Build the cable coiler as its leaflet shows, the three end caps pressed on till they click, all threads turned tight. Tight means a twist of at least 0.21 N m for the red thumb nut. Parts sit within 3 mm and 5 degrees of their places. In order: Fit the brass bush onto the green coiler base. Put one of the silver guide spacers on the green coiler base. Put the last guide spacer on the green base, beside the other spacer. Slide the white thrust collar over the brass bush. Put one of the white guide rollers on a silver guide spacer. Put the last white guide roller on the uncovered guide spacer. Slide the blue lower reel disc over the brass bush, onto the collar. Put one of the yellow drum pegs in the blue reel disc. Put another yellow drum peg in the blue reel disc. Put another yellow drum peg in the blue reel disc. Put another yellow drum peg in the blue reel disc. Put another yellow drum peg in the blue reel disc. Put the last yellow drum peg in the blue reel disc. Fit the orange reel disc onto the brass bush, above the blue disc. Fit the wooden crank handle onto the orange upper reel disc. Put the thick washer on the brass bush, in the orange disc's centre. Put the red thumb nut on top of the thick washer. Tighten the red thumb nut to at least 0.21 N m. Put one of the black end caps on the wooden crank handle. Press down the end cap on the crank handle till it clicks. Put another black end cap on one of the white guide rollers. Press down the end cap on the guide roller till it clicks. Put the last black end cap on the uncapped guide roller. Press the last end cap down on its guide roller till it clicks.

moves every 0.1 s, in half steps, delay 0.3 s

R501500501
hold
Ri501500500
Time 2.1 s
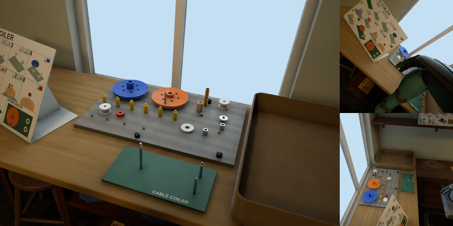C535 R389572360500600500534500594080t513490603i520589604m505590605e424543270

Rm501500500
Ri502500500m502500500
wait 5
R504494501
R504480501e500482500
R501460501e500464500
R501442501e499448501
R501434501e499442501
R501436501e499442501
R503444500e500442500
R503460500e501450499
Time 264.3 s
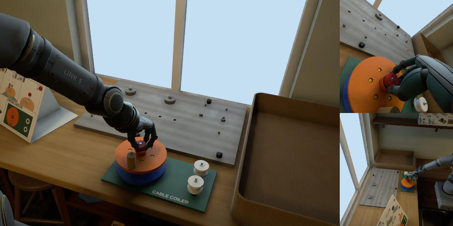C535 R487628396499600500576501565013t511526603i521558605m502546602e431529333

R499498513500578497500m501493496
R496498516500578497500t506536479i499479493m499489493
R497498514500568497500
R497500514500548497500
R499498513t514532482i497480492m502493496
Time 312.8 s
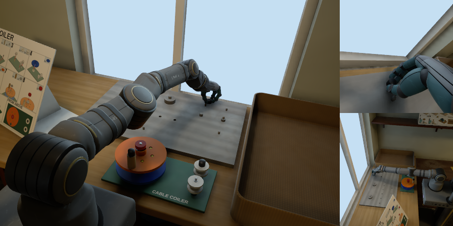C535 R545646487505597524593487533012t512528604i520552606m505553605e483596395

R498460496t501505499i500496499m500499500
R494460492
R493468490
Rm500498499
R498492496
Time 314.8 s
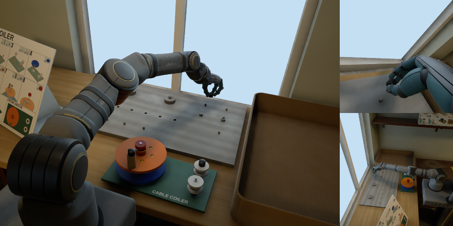C535 R545636483505597524593487534012t512528605i521552606m505553605e472582399

R493480377499450501500
R492474376500448500500
R491468373501448499500
R493464371501450499500
R493464366501450499500
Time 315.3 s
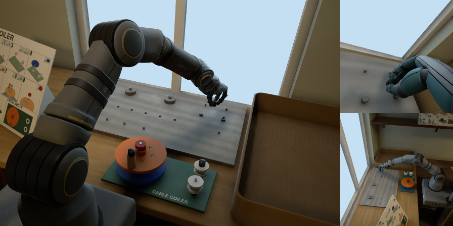C535 R545634461497597524582488556011t513528605i521552605m505552605e477554387

R491468362501452499500
R487474357503454500500
R483478356503456500500
R477484356501458501500
R471486356501458501500
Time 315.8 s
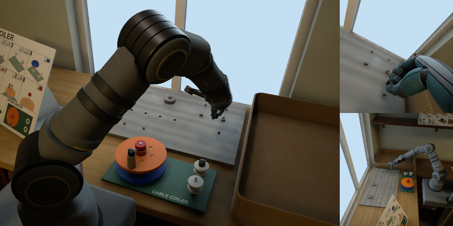C535 R542629435491597522559487580011t513528605i521552605m505552605e496542353

R464490358500460503500
R457494359500460503500e460488409
R452496362500462503500
R446500365500462503500
R445506370500466503500
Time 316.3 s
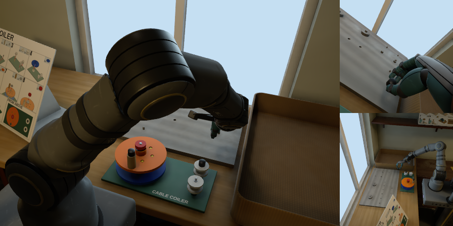C535 R537626408486597519534486593011t513528605i521552605m505552605e496540326

R446514380500472503500
R457524403500482503500
R472530431
R484526459499496504500
R494516480
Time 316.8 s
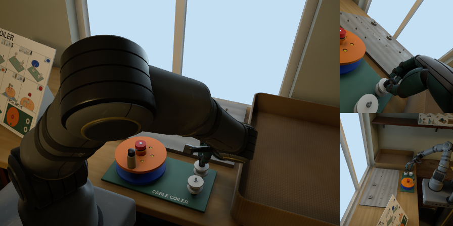C535 R526627383483597515512487598011t513528605i521552605m505552605e486537313

hold
hold
hold
hold
hold
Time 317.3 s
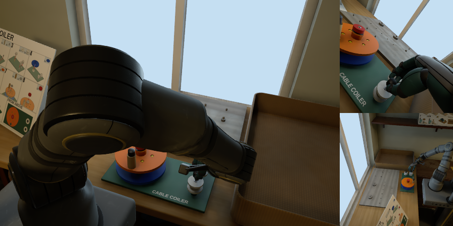C535 R523631376481597515509487599011t513528605i521552605m505552605e484538308

hold
R500500503
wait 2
R502506504501500501500
R502510504
R502512504
R501510501
R501510501
R501510501
R501510501
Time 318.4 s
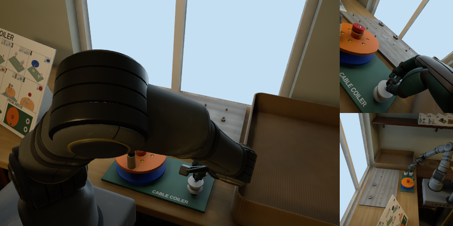C535 R523632376480597515510487599011t513528605i521552605m505552605e486539308

R501510501
hold
hold
hold
hold
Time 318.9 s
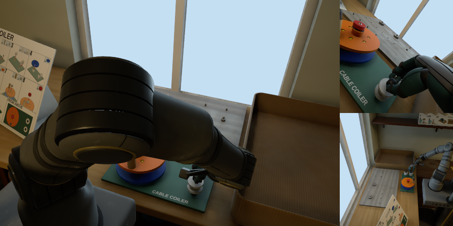C535 R523634376480597515510486599011t513528605i521552605m505552605e487540307

R500502503
R500506503t501505498i499497499
Rt500502500i500499500m500499500
Rt500499500i500501500m500501500
Rt500499500i500502500m500502500
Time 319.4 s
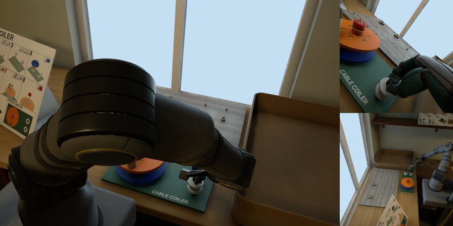C535 R523634376480597515510487599011t513528605i521552605m505552605e488541307

Rt500498500i500502500m500503500
Rt500498500i500503500m500503500
Rt500496500i500504500m500504500
Rt500496500m500501500
Rt500496500
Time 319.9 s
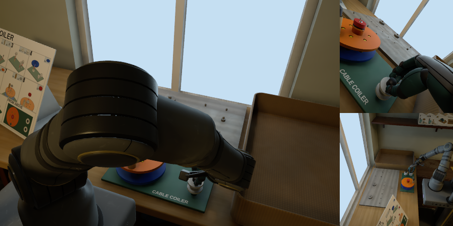C535 R523635376480597515510487599016t513526605i521554605m505554605e488541307

hold
Rt500497500
hold
hold
hold
R501488501t500501500m500501500
